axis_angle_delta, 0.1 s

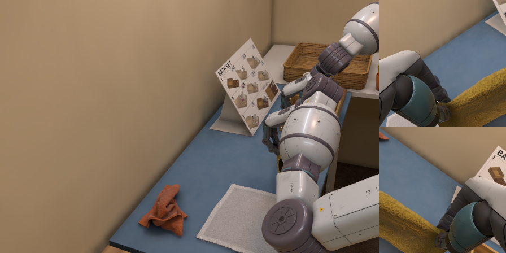R 570 -366 948, 0 0 -100, 100 0 0, 0, tips 20 43 154, 26 64 155, 6 63 154. L 574 -157 948, 1 1 -100, -100 -1 -1, 0, tips 20 -45 154, 29 -65 155, 5 -62 153. Camera 342 943 1693, 38 -77 -50, -91 -40 -8

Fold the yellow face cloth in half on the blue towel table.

right position: -0.2 0.1 0.7; rotation: -0.62 0.76 0.16 0.2; gripper: 0.0; thumb: 0.4 2.9 -1.0; index: 0.2 -2.0 -0.8; middle: 0.1 -0.6 -0.3
left position: -0.1 0.2 0.7; rotation: 0.82 0.55 -0.12 0.3; thumb: 0.4 -2.6 -0.9; index: 0.0 1.9 -0.8; middle: 0.1 0.5 -0.3
